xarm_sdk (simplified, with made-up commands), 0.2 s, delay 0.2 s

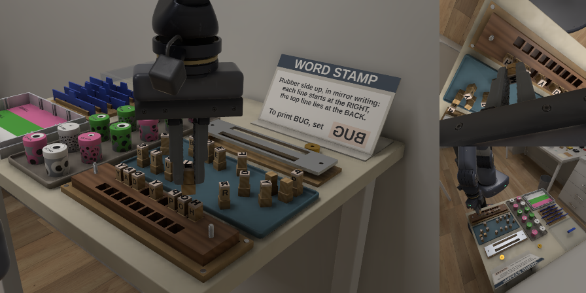R 267 -268 87, 0 1 -100, -48 88 1, 12. Base. Camera -165 -457 333, 86 30 -41, 34 -94 1
arm.set_servo_cartesian([267.5, -267.6, 86.6, 179.4, 0.1, -151.5])
arm.set_gripper_position(94)
base.move(0.0, 0.0, 0.0)

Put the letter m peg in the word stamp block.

arm.set_servo_cartesian([242.3, -264.6, 82.4, 179.5, 0.1, -115.3])
arm.set_gripper_position(71)
base.move(-0.1, -0.1, 0.0)
